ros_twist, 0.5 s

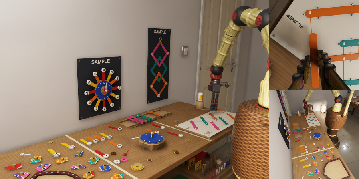R 556 -321 58, 1 0 -100, -74 67 -1, 18. Base. Camera -344 1097 527, 77 -60 -21, -62 -79 1

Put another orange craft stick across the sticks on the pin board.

twist: {linear: {x: -0.061, y: -0.078, z: -0.026}, angular: {x: 0.00, y: 0.00, z: 0.07}}
gripper: {position: 0.016}
cmd_vel: {linear: {x: 0.000, y: 0.000}, angular: {z: 0.000}}
